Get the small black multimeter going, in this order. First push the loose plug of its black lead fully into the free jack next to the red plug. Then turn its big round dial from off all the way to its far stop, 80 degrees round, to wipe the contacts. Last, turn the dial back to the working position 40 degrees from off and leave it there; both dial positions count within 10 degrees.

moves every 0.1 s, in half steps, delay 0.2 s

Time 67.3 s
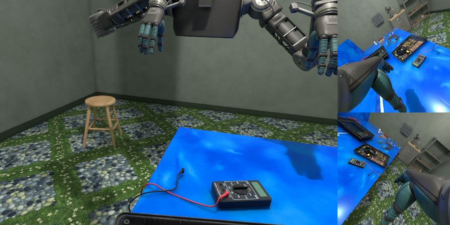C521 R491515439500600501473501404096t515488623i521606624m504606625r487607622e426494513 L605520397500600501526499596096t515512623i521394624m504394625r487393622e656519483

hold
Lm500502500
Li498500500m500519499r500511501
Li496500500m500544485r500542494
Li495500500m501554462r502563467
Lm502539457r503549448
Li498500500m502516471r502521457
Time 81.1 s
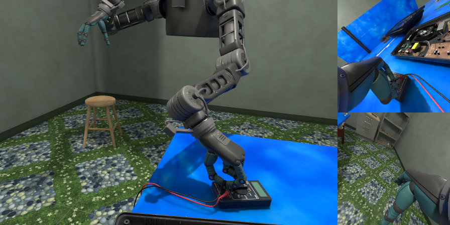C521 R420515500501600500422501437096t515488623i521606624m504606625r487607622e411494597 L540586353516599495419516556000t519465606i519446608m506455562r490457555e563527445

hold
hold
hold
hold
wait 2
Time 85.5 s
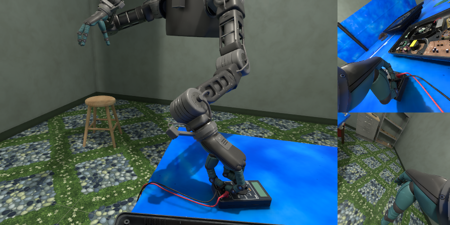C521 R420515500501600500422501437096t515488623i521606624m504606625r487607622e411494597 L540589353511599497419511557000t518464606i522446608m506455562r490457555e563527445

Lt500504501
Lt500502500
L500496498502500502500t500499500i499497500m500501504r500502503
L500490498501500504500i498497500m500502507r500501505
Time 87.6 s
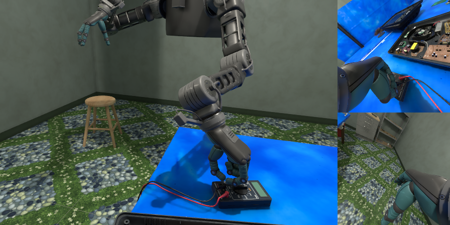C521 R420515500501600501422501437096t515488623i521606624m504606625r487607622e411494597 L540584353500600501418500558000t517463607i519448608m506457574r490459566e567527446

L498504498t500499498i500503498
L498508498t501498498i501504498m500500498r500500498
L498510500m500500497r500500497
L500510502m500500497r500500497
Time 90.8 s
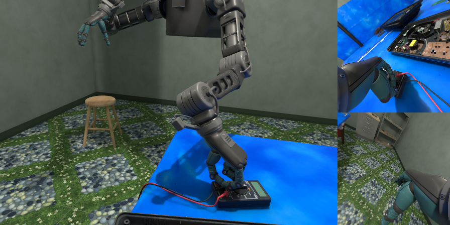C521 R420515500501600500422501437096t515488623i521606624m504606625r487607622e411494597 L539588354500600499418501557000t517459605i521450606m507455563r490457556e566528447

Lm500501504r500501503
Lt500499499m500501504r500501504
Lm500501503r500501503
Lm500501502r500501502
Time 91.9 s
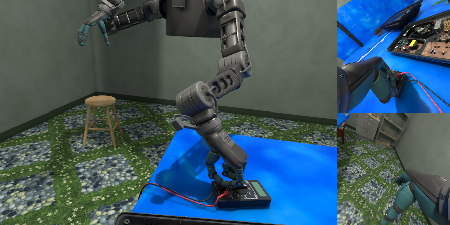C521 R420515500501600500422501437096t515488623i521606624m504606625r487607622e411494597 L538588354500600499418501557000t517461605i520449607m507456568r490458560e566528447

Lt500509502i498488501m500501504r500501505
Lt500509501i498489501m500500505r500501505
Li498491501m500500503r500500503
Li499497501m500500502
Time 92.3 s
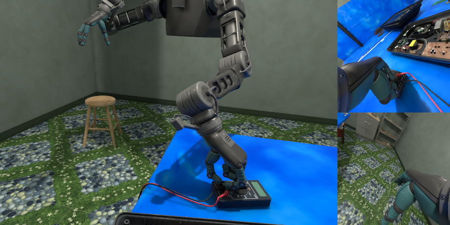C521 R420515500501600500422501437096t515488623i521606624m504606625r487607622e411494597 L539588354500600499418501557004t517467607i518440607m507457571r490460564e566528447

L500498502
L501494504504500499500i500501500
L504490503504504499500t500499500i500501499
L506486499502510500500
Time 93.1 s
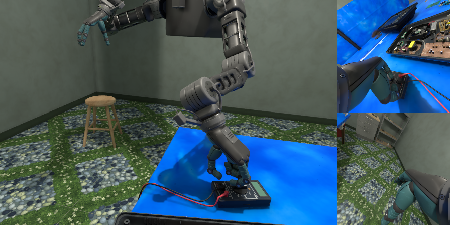C521 R420515500501600500422501437096t515488623i521606624m504606625r487607622e411494597 L540585355500600501424500565008t517470606i518436608m507457574r490460566e569529448

L517498497502536500500
L517500497502538500500
L515502497500538500500
L515502497500538500500
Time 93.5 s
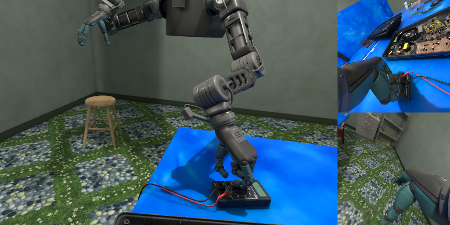C521 R420515500501600500422501437096t515488623i521606624m504606625r487607622e411494597 L543585354500600502442499582008t517470606i518436608m507457574r490460566e579529450

L514502499500538502500
L517502497500538502500
L516504499500538500500
L517504497500536500500
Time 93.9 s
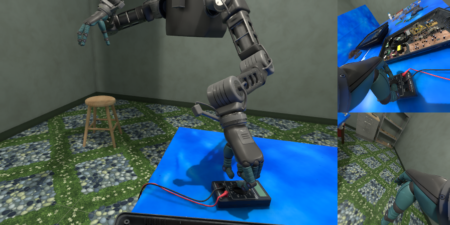C521 R420515500501600500422501437096t515488623i521606624m504606625r487607622e411494597 L546585354500600502466499594008t517470606i518436608m507457574r490460566e588528452

L513502498500530500500e537482499
L509500498500522500500
L504500499500512500500
hold
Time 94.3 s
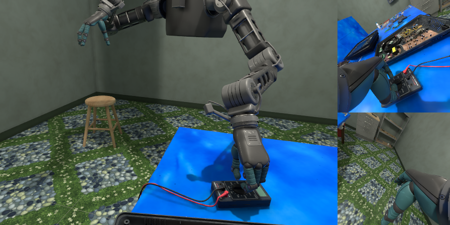C521 R420515500501600500422501437096t515488623i521606624m504606625r487607622e411494597 L549586354501600502489498599008t517470606i518436608m507457574r490460566e596525453

hold
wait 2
L500504500
L502510500500502502500
L502512500
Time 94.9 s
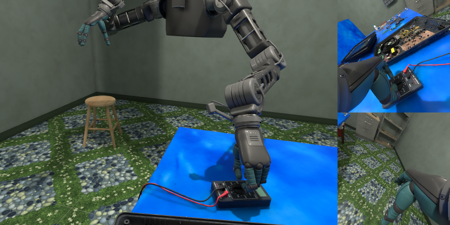C521 R420515500501600500422501437096t515488623i521606624m504606625r487607622e411494597 L550586353501600502492498600008t517470606i518436608m507457574r490460566e598524453

L502512500498502502500
L500512500
L500512502
L500510502
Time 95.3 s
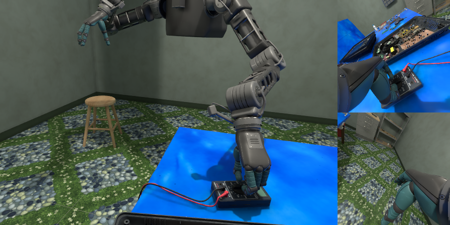C521 R420515500501600500422501437096t515488623i521606624m504606625r487607622e411494597 L550588353500600501493499600008t517470606i518436608m507457574r490460566e598525453

L500510500
L500510498
L500510500
L500500502
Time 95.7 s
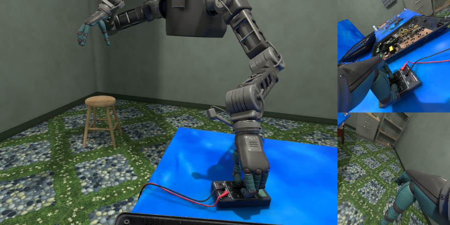C521 R420515500501600501422501437096t515488623i521606624m504606625r487607622e411494597 L550590354500600501493499600008t517470606i518436608m507457574r490460566e597525454

hold
hold
Li500500501
hold
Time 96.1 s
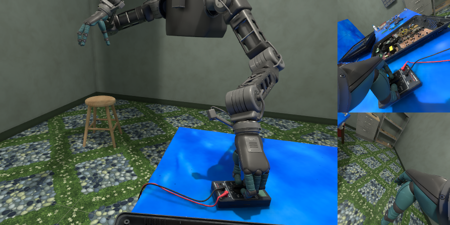C521 R420515500501600500422501437096t515488623i521606624m504606625r487607622e411494597 L550590354500600501493499600008t517470606i518436607m507457574r490460566e597525454

hold
Lt500495500i500505500
hold
Li500505500
Li500505500
Lt500499500
L500502500t500503500i500505500
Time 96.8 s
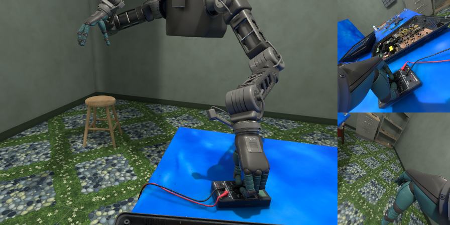C521 R420515500501600500422501437096t515488623i521606624m504606625r487607622e411494597 L550590353500600501493499600001t517465607i518441608m507457574r490460566e597525454

Li500505500
L500504500t500500499i500501499
Lt501493497i501503497m500499498r500500498
Lt502489495i502507495m500500497r500500497
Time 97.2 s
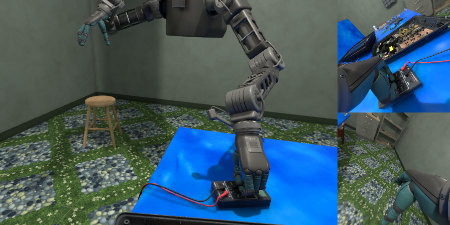C521 R420515500501600500422501437096t515488623i521606624m504606625r487607622e411494597 L550590353500600500493500600000t517467607i519446608m507457574r490460566e597525454

Lt502489495i502509495m500500497r500500497
Li501510495m500500497r500500497
Lt501489495m500500497r500500497
L500504502m500500497r500500497
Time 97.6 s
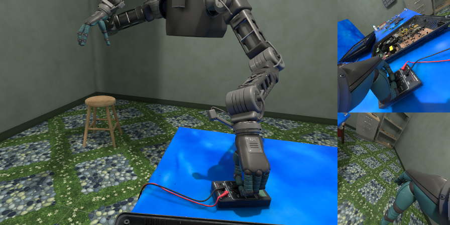C521 R420515500501600500422501437096t515488623i521606624m504606625r487607622e411494597 L550590353500600501493499600000t518464605i520447607m507457571r490460563e597525454

Lm500500497r500500497
hold
Lm500500497r500499497
L498504502
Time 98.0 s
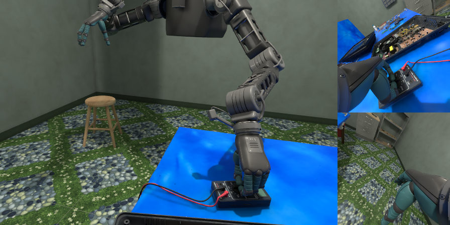C521 R420515500501600500422501437096t515488623i521606624m504606625r487607622e411494597 L550590353500600500493500600000t518464606i520447607m507457567r490459560e597525454

L498504502500488500500
L499504504500472500500m500499498r500499499
L499504504500462500500
L499504504502458500500
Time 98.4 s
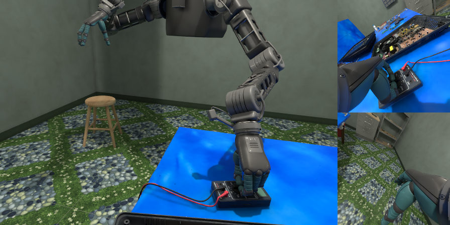C521 R420515500501600500422501437096t515488623i521606624m504606625r487607622e411494597 L550590353500600500491500600000t518464606i520447607m507457565r490459557e597526454

L499504504502458498500
L499504504502458498500
L499504504500458500500
L501506504500456500500
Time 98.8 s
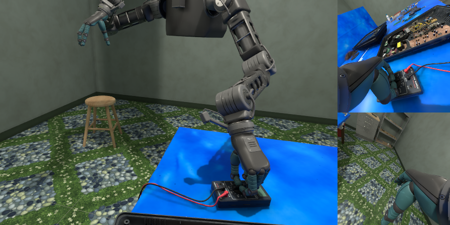C521 R420515500501600500422501437096t515488623i521606624m504606625r487607622e411494597 L550590354500600500465500594000t518464606i520447607m507456563r490458556e590529454

L501506504502456500500
L499506504502456500500
L499504504502458500500
L501504504502458498500
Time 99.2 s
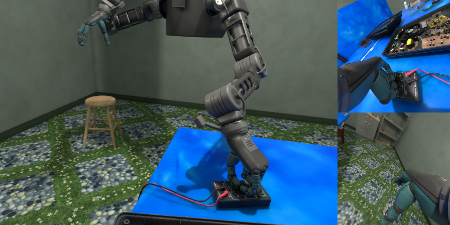C521 R420515500500600500422501437096t515488623i521606624m504606625r487607622e411494597 L550590354500600500439500579000t518464606i521447607m507456563r490458556e581531453

L502504502502458498500
L500506502500458500500
L502504502500458500500
L499504504502456500500
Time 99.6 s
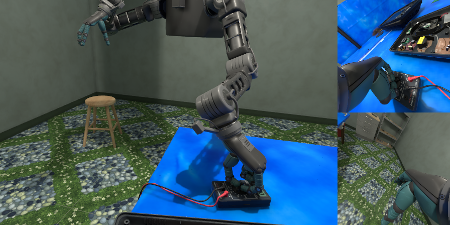C521 R420515500500600500422501437096t515488623i521606624m504606625r487607622e411494597 L550590354500600501419500559000t518464606i521447607m507456563r490458556e572530450

L500504502502456500500
L500504502502458500500
L500504502500458498500
L500504502502458498500
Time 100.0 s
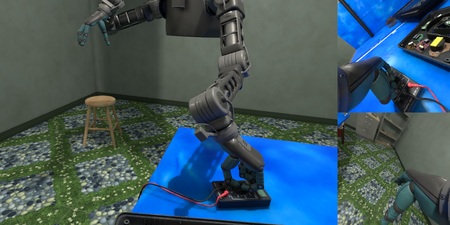C521 R420515500500600500422501437096t515488623i521606624m504606625r487607622e411494597 L550590354500600500406500533000t517464606i521447607m507456563r490458556e563527445

L500504502502468500500
hold
L502504502500496500500
hold
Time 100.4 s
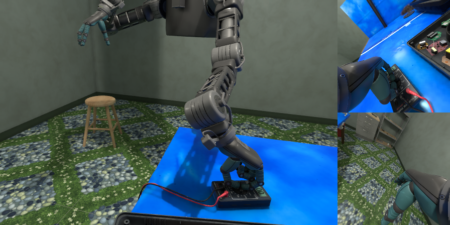C521 R420515500500600500422501437096t515488623i521606624m504606625r487607622e411494597 L550589354500600501400500507000t518464606i521447607m507456563r490458556e555520440

hold
L502504502500504500500
L502504500500516500500
L504502501500528500500
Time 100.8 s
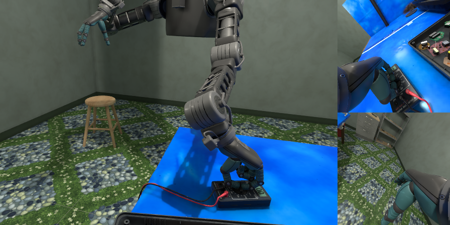C521 R420515500501600500422501437096t515488623i521606624m504606625r487607622e411494597 L550589355500600500400500506000t518464606i521447607m507456563r490458556e555520439

L504502501500536500500
L504502501500538500500
L502504500500536500500
L502504498500536500500
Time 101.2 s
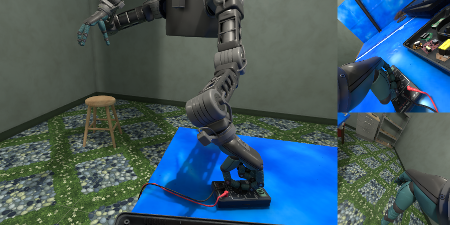C521 R420515500501600500422501437096t515488623i521606624m504606625r487607622e411494597 L550589354501600500403501525000t518464606i520447607m507456563r490458556e559524443

L502502500502536502500
L502502498500538502500t503489494m500499500r500499499
L502502498500538500500
L502502500500538500500
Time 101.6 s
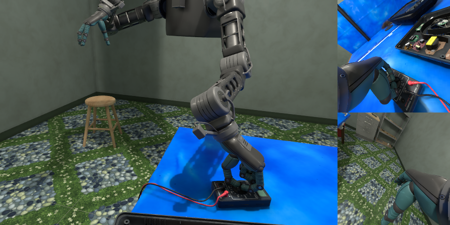C521 R420515500501600500422501437096t515488623i521606624m504606625r487607622e411494597 L550590354500600501412500547000t518464606i520447607m507455563r490458556e567529448

L502502498500536500500
L500502500500532500500
L500502500500520500500
hold
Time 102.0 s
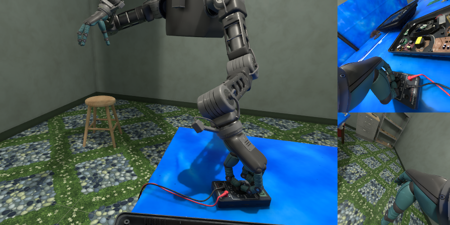C521 R420515500501600500422501437096t515488623i521606624m504606625r487607622e411494597 L550590354500600500427500568000t518464606i521447607m507455563r490457555e574531451

hold
L500500500
Lt501495498i500505498
L500498500t500501500i500499500
L500492500t500503500i500498500
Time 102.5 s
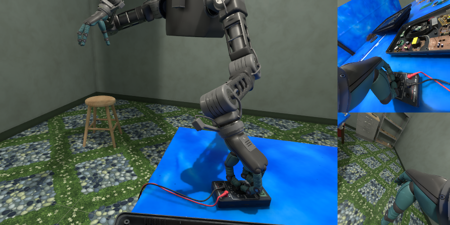C521 R420515500501600500422501437096t515488623i521606624m504606625r487607622e411494597 L550590354500600500431500572000t518464606i520447607m507455563r490457555e577531452

L500486500t500504500i500496500
L500478500t500504500i500497500
L502474500t500501500i500495500m500501503r500501503
L505466505t500499500i499496500m500502507r500503506
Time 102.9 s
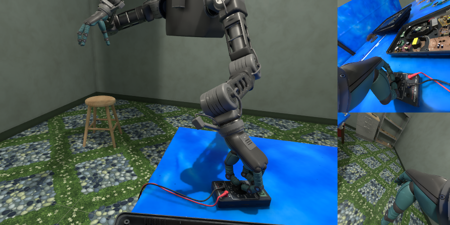C521 R420515500501600501422501437096t515488623i521606624m504606625r487607622e411494597 L550588354500600500431500572002t518467606i520445607m507455563r490457555e577531452

L510456512t499499500i498497500m500502507r500502507
L520436524m500500506r500501506
L530420534m500500504r500500504
L534418535m500500503r500500503
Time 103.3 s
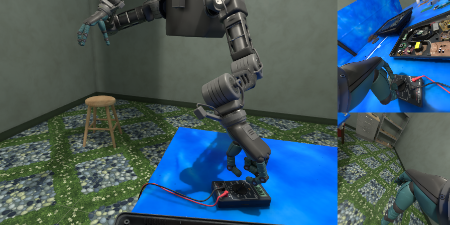C521 R420515500501600500422501437096t515488623i521606624m504606625r487607622e411494597 L551582355500600500431500572004t518467606i519440608m507457569r490459561e580531453

L529432530
L515458519
L505484507
hold
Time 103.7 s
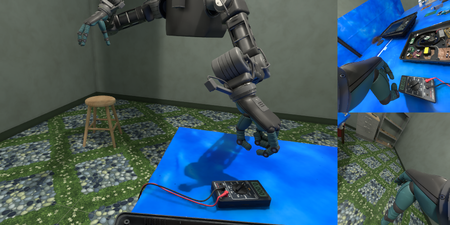C521 R420515500501600500422501437096t515488623i521606624m504606625r487607622e411494597 L557567362500600500431500572005t517467606i518439608m507457573r490459565e588531457

hold
L500500500
hold
hold
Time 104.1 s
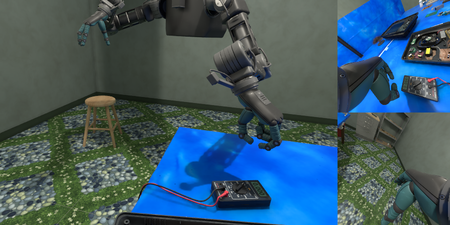C521 R420515500501600501422501437096t515488623i521606624m504606625r487607622e411494597 L557565362500600501431500572005t517467606i518439608m507457574r490459566e589531457

hold
hold
hold
hold
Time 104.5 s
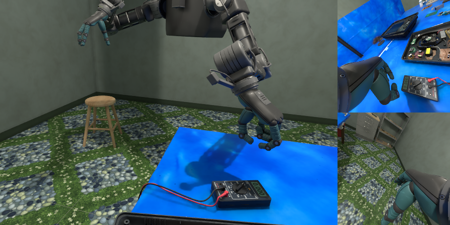C521 R420515500501600501422501437096t515488623i521606624m504606625r487607622e411494597 L558565363500600501431500572005t517467606i518439608m507457574r490459566e589531457

hold
hold
hold
hold
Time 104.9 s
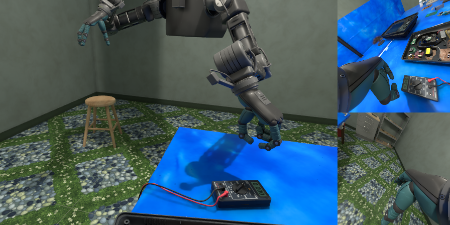C521 R420515500501600501422501437096t515488623i521606624m504606625r487607622e411494597 L558565363500600501431500572005t517467606i518439608m507457574r490459566e589531457

done
